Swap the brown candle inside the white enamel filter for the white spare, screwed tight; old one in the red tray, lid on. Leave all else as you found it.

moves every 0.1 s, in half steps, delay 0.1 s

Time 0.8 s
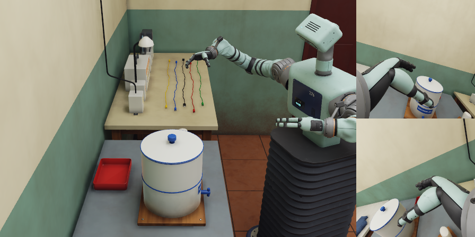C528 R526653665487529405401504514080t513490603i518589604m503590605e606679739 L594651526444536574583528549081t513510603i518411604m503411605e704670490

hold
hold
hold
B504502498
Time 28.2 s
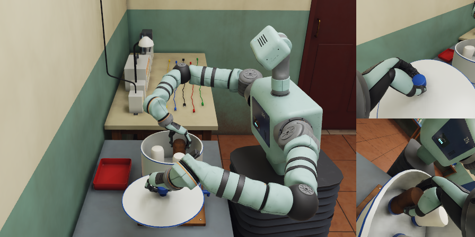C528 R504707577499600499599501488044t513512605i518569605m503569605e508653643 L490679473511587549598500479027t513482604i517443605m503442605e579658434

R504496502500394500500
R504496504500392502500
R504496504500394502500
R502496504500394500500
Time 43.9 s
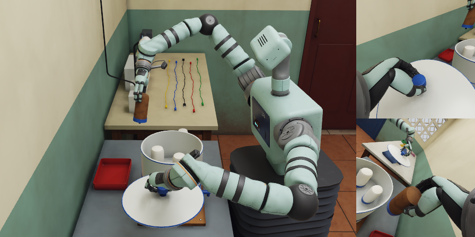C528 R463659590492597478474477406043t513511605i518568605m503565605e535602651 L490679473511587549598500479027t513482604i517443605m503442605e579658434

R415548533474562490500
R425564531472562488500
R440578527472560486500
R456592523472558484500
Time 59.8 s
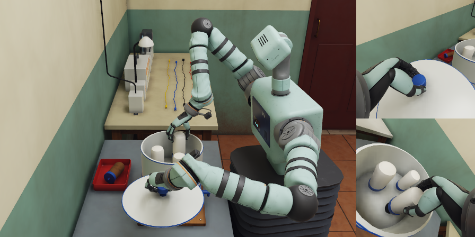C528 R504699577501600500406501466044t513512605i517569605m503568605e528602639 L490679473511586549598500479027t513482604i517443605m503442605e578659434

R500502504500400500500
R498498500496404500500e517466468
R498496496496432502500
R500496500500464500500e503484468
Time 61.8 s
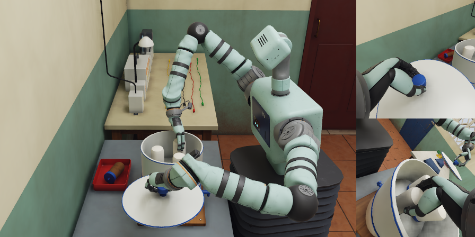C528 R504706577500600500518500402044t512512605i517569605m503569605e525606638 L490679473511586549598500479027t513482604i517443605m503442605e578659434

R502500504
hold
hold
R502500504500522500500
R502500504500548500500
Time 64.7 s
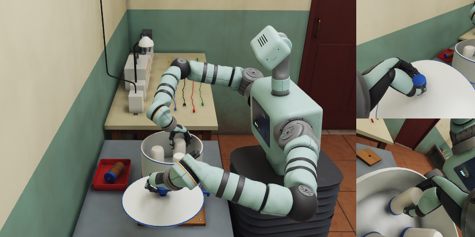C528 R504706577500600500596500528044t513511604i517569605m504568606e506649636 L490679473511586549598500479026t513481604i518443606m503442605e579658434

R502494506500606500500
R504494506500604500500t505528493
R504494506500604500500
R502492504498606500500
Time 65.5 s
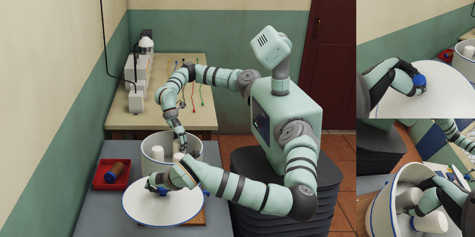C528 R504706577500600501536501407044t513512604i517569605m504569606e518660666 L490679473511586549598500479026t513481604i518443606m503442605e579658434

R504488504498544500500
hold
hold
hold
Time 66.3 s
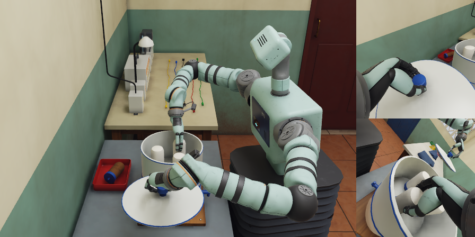C528 R504706577501600500501500400046t513511605i517570606m503570606e522659671 L490679473511586549598500479026t513481604i518443606m503442605e579658434

Rt501498500i500502500m500502500
R502496502500496500500t501497500i500502500m500502500
R502498502500478500500t500491500i500508500m500508499
R502500502500456500500t499493500m500506499
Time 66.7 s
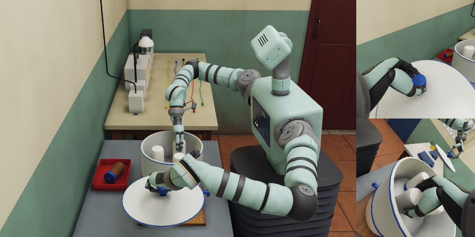C528 R504705577500600500505500400052t514508605i517573606m503573606e521659670 L490679473511587549598500479026t513481604i518443606m503442605e578659434

R502500502502428500500i500504500m500503499
R502500500502406500500i500499500
R502498500500396500500i500496500m500498500
R502498500498394500500
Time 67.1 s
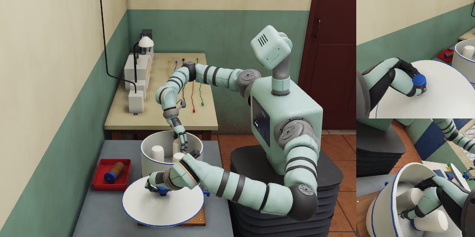C528 R504706578501600501551501414063t513502605i517579606m503577605e516660663 L490679473511587549598500479026t513481604i518443606m503442605e578659434

R502498500498396500500t500501500
R502498502500396502500
R504498502500396502500
R502498502500394502500
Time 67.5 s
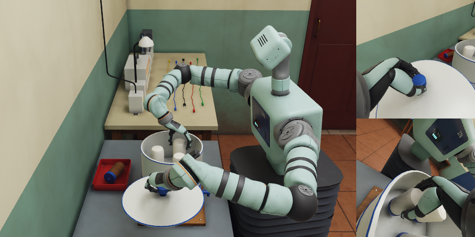C528 R504706577501600500597499477061t513502605i517576606m503576605e509654646 L490679473511587549598500479026t513481604i518443606m503442605e578659434

R502498502502394502500
R502498502502396504500
R502498504500396504500 Lt500484496i498511496m501506498
R502498504500394502500
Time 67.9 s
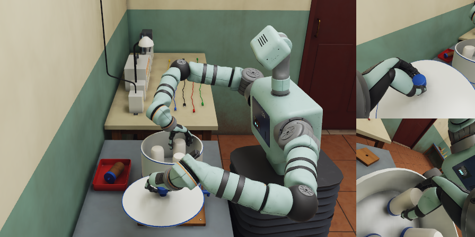C528 R504706577500600500579500561060t513503605i517576606m503576605e507640625 L490679473511586549598500479026t513481604i518443606m503442605e578658434

R502498504500394500500
R502498504500396500500
R502498502500396502500
R502498502500396502500
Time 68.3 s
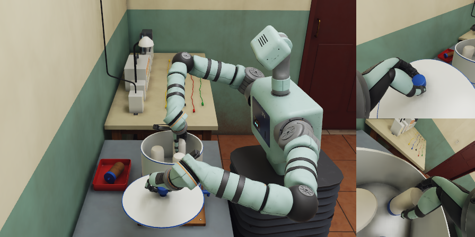C528 R504706577500600500521500598060t513503605i517576606m503576605e509631618 L490679473511586549598500479027t512482604i517443605m503442605e578659434

R502498502500396500500
R502496502500398500500
R502496504500398500500e511474532
R502496504500398500500
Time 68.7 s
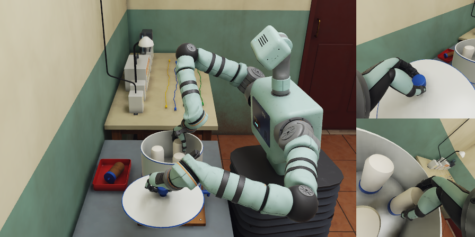C528 R504707577500600500436500577060t513503605i517576606m503576605e513620620 L490679473511586549598500478027t512482604i517443605m503442605e578658434

R502498504498398500500
R502498502498398500500
R502496502500398500500
R502496502500398500500
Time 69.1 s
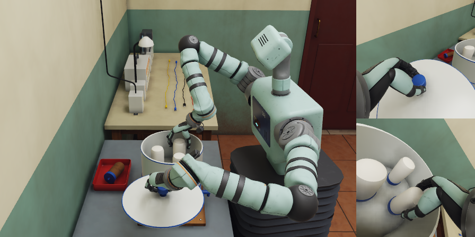C528 R504707577500600500402500518060t513503605i517576606m503576605e516617631 L490679473511586549598500479027t512482604i517443605m503442605e578658434

R502498504498398498500
R500498504498398498500
R500498504500396500500
R500498504500402498500 Lt503484496i500510498
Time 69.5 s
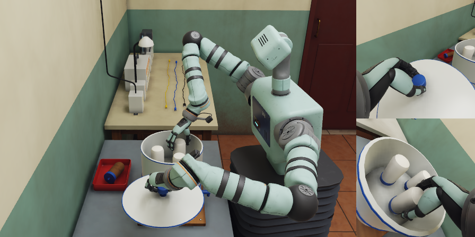C528 R505707577500600501425501434060t513503605i517576606m503576605e522619654 L490679473511586549598500479027t512482604i517443605m503442605e578659434

R498496502498430498500
R498496498496460500500
R500498498498472498500
R500496500500474498500
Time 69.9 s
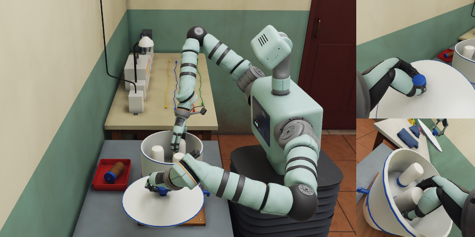C528 R504707577500600500462500408060t513503605i517576606m503576605e525614653 L490679473511586549598500479027t513482604i517442606m504442605e578658434

R498494502498474502500
R500496502498474502500e503480460
R504498502500474500500e496500484
R504500504502462500500e492506484
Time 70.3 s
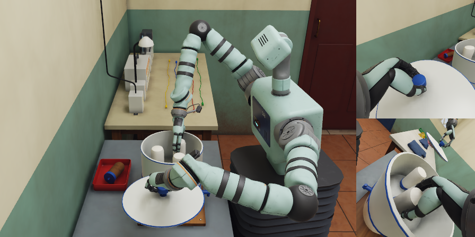C528 R504706577500600499481499402060t513503605i517576606m503576605e527605641 L490679473511586549598500479027t513482604i517442606m504442605e578659434

R502498504502444500500
R502498504502450500500
R502496502500474500500
hold
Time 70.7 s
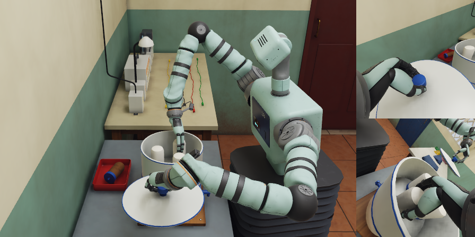C528 R504706577500600501517501402060t513503605i517576606m503576605e525606636 L490679473511587549598500479027t513482604i517442606m504442605e578659434

hold
hold
Rt500504500i500497500m500495500
R500498502500502500500
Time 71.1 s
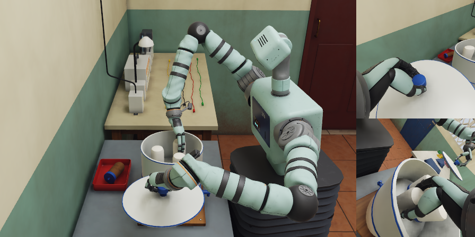C528 R504706577500600501519501402060t513503605i517576606m503576605e525606636 L490679473511587549598500479027t513482604i517442606m504442605e578659434

Rt500504500i500497500m500495500
Rt500504500i501497500m500495500
Rt500504500i501497500m500495500 Lt501484496i500511497
Rt500504500i500497500m500498500
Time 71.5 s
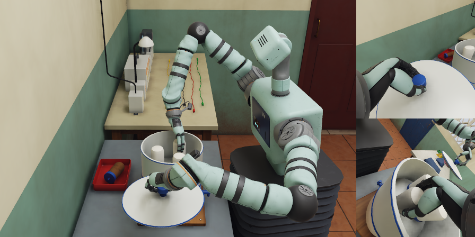C528 R504707577500600501518501402051t513507605i518572606m503570606e525606636 L490679473511586549598500479027t513482604i517442606m504442605e578659434

Rt500504500i500496500m500500499
R504498502498502500500t499500500i500501500m500499500
R504498502498510500500t500509499i500495499m500495499
R502496504500524500500t501520497i500488499m500491499
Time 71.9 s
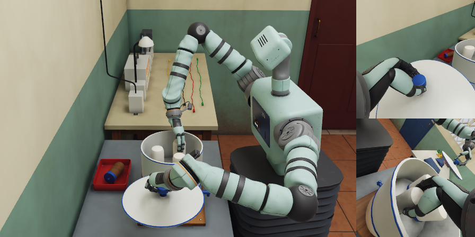C528 R504707577500600500516500401049t513509605i518571606m503570605e525606637 L490679473511586549598500479027t513482604i518443606m504442605e578659434

R502496502500548500500t503528494i499482498m501489498
R502496500498572500500i499483498
R502498500498590500500t503528493i499482497m501488497e495536568
R502498502500602500500t503529493e479574584
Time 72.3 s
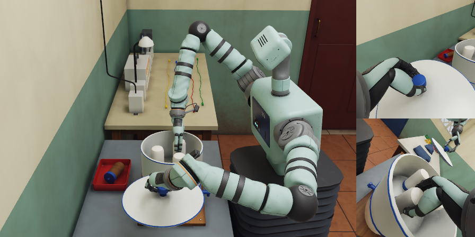C528 R504707577501600500482500402044t513511605i518568606m503568605e526606642 L490679473511586549598500479027t513482604i518443606m504442605e578659434

R502498504502606500500i499484497m500490498e467582555
R502498504500608500500
R502498502498608500500
R502498502500608500500e472488402
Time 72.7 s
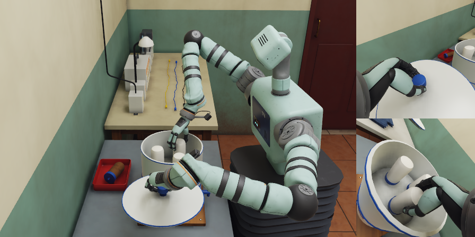C528 R504707577501600500412501453044t514511604i519569605m503567605e519619647 L490679473511587549598500479027t513482604i518443606m504442605e578659434

R502498502500608500500
R502498502500608502500
R502498504500608502500
R502498504502608500500
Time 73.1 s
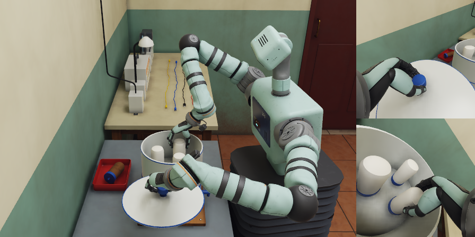C528 R504707577500600499405500533044t514511605i518568605m503567605e515618626 L490679473511586549598500479027t513482604i518443606m504442605e578659434

R502498504502608500500
R502498504500606500500
R502498504500606500500
R502498504500606500500
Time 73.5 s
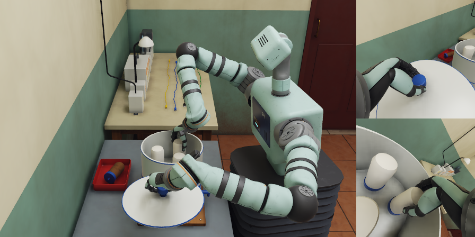C528 R504707577500600500451500587044t514511605i518568605m503567605e512623618 L490679473511586549598500479027t513482604i518443606m504442605e578659434

R502498504500606500500
R502498504500606502500
R502498504500606502500t500529493
R502498504498606500500
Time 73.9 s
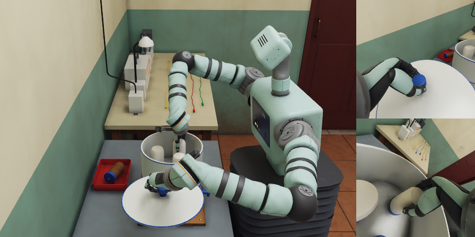C528 R504707577500600500530500595044t514511605i518568605m503567606e509632618 L490679473511586549598500479027t513482604i518443606m504442605e578658434

R502498506498606500500
R502498504500606500500e491568566
R502498504500606500500
R504498504500608502500e507570584
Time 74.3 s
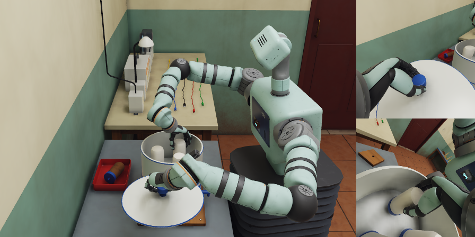C528 R504707577500600501590500543044t513511605i519568605m503567606e506645630 L490679473511586549598500479027t513482604i518443606m504442605e579658434

R504498504500608502500
R502498504498606500500
R502498504498608502500
R502498504498608502500
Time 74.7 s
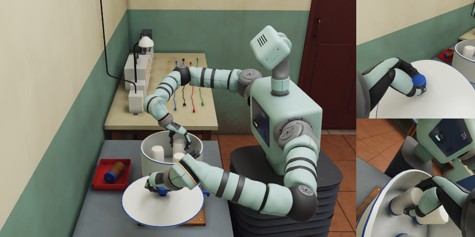C528 R504707577500600501589500454044t511511604i519568605m503568606e511660654 L490679473511586549598500479027t513482604i518443606m504442605e579659434

R502498502498608502500t505529493m501488497
R502498502498606502500
R502498504498594502500
R502498504498576502500
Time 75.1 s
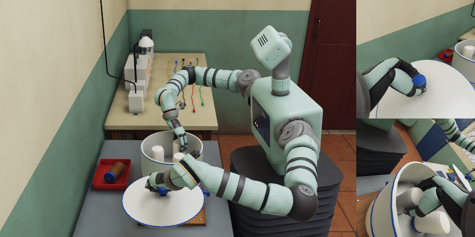C528 R504707577501600501528501404044t512511604i519568605m503568606e520663668 L490679473511586549598500479027t513482604i518443606m504442605e578659434

R502496502498542502500
R502496502498514502500
hold
hold
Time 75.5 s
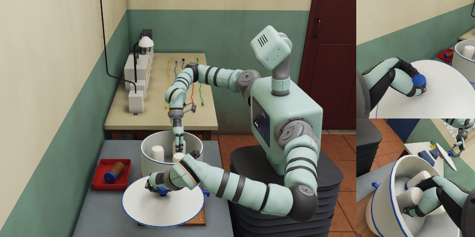C528 R504707577501600500501500400044t513511605i519569605m503568606e522663670 L490679473511586549598500479027t513482604i518443606m504442605e578659434

Rt502522496i498486498m501491498
R502498504500498500500t501507500i499495500m500497500
Rt500499500i500501500m500501500
Rt500499500i501501500m500501500
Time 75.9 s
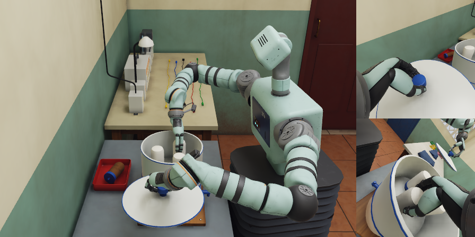C528 R504707577501600500501500400046t513510605i518570606m503569606e522663670 L490679473511586549598500479027t513482604i518443606m504442605e578659434

Rt500498500i500502500m500502500
R504498502500496502500t500498500i500502500m500502500
R504496502500478502500t500493500i500505500m500505500
R502496502500456500500t500492500i500508500m501509500
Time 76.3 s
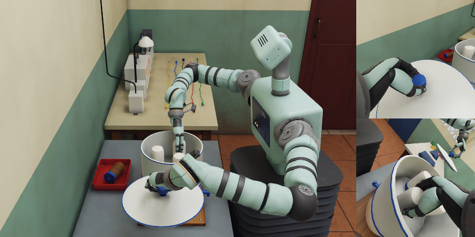C528 R504707577500600500509500400052t513508605i519573606m502572606e521663670 L490679473511587549598500479027t513482604i518443606m504442605e578659434

R500498502500428500500t500494500i499505500m501507500
R500498502500406500500t500498500i499500500m501502500
R502496500500398500500
R504496500500396500500
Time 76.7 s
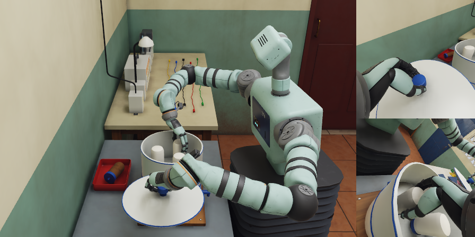C528 R504707577500600500567500426062t513502605i518577606m503577606e514662659 L490679473511587549598500479027t513482604i518443606m504442605e578659434

R504496500500394500500
R502496502500394502500
R502498502500396502500
R502498502502396502500 Lt503484496
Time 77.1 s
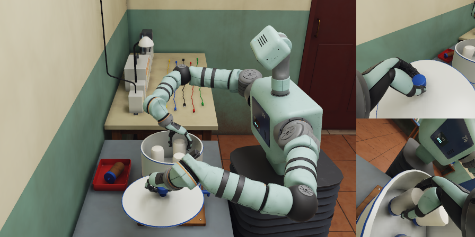C528 R504707577500600500599500487061t513502605i518576606m504577606e509656646 L490679473511587549598500479027t513482604i518443606m504442605e578659434

R502496502502396502500
R502496502500394502500
R502498504500394502500
R502498504500396502500
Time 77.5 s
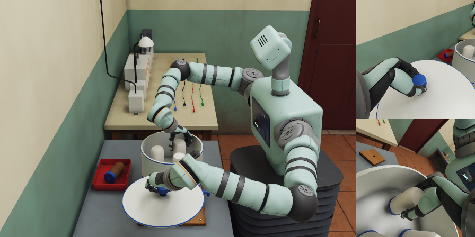C528 R504707577500600500579500561061t513502605i518576606m504577606e506644629 L490679473511586549598500479027t514482604i518443606m504443605e578659434

R502496504500396502500
R502496504500396502500
R502496504500396500500
R502496502500396500500
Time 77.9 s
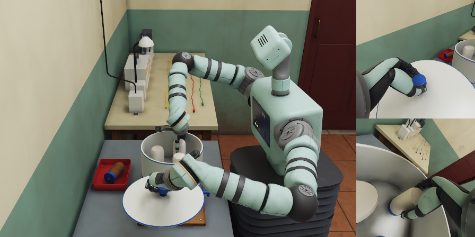C528 R504707577500600500501500600061t513502605i518576606m504577606e510629617 L490679473511586549598500479027t514482604i518443606m504443605e578659434

R502498502500396500500
R502498502500398500500
R502496504500398500500e511474532
R502496504500398500500
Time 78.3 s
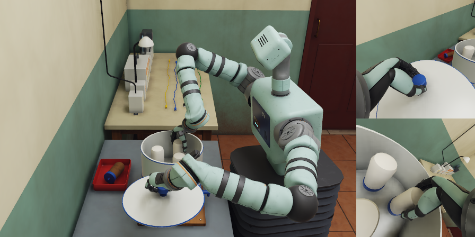C528 R504707577500600500436500577061t513502605i518576606m504577606e513622618 L490679473511586549598500479027t514482604i518443606m504443605e578659434

R502498504498398500500 Lt501484496m500505498
R502498502498396500500
R502496502498398500500
R502496502500398500500
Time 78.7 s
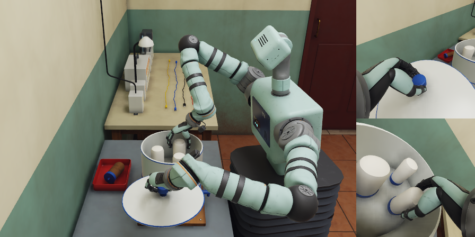C528 R504707577500600500400500508061t513502605i518576606m504577606e515618631 L490679473511586549598500479027t513482604i518443606m503442605e578659434

R502498502500398500500
R502498504498398500500
R500498504498398498500
R500498504500402498500
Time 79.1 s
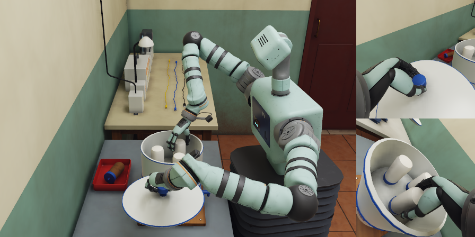C528 R505707577500600501425501434061t513502605i518576606m504577606e520620651 L490679473511586549598500479027t513482604i518443606m503442605e578659434

R498496502498430498500
R498496500498460498500
R500498500498472500500
R502498500498474500500
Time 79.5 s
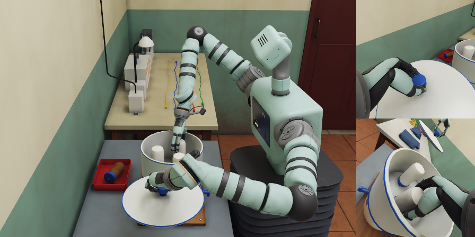C528 R504707577500600500466500406061t513502605i518576606m504577606e525612651 L490679473511586549598500479027t513482604i518443606m503442605e578659434

R500496500500474500500
R500494500500474500500e505468444
R502496502500474500500
R502500506500462500500e492506486
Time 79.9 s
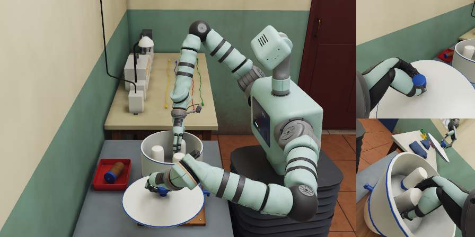C528 R504707577500600500486500401061t513502605i518576606m504577606e526605640 L490679473511586549598500479027t513482604i518443606m503442605e578659434

R502498504500444500500
R502498504502448500500e486508478
R502498502500474500500
hold
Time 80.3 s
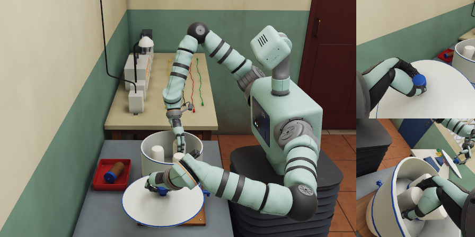C528 R504707577500600501518501402061t513502605i518576606m504577606e524606637 L490679473511587549598500479027t513482604i518443606m503442605e578659434

hold
Lt500484496
R502496502500500500500
Rt500501500i500498500m500498500
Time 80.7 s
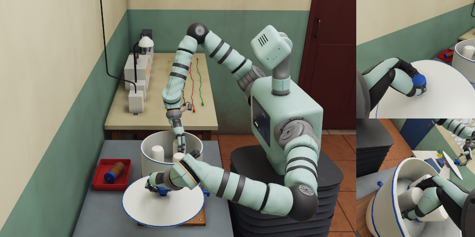C528 R504707577500600500518500402061t513502605i518576606m504577606e524607637 L490679473511587549598500479027t513482604i518443606m503442605e578658434

Rt500503500i500496500m500495500
hold
Rt500504500i500496500m500495500
Rt500503500i500496500m500495500
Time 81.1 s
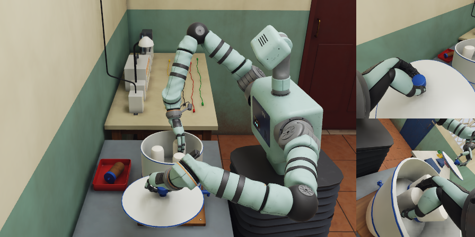C528 R504707577501600501518500402055t513505605i518572606m504572606e524607637 L490679473511586549598500479027t512481604i518443606m503442605e578658434

Rt500504500i500496500m500494500
Ri500495500m500494500
Rt500504500i500501500m500500499
Rt500499500
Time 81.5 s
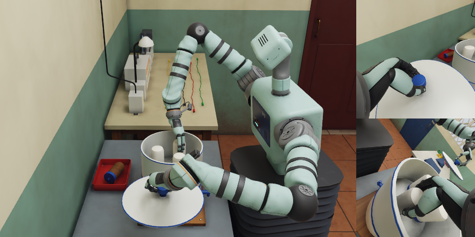C528 R504707577501600501518500402048t513508605i518569606m504568606e524607637 L490679473511586549598500479027t512481604i518443606m503442605e578658434

Rt500514499i500491499m500494498 Lt503484496
R502498504500502500500t501529494i499480496m500487497
R502498502500512500500t503540487i499472493m500483496
R502496502500524500500t503538488
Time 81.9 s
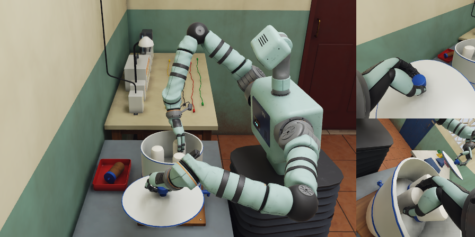C528 R504707577501600501515501401044t513511605i518568605m503568605e524606637 L490679473511586549598500479027t513482604i518443606m503442605e578658434

R500496502498548502500t503539486i499473493m501482495
R500496502498572502500
R500498500498588500500m501483496e497534564
R502498502500598500500e481574582
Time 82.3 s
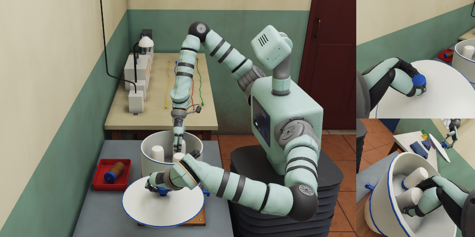C528 R504707576500600499465499406044t513509605i518566605m504566605e525609646 L490679473511586549598500478027t513482604i518443606m503442605e578659434

R502498508502604498500
R500498506500606500500
R502498504498608502500
R502498504498606500500e474486406
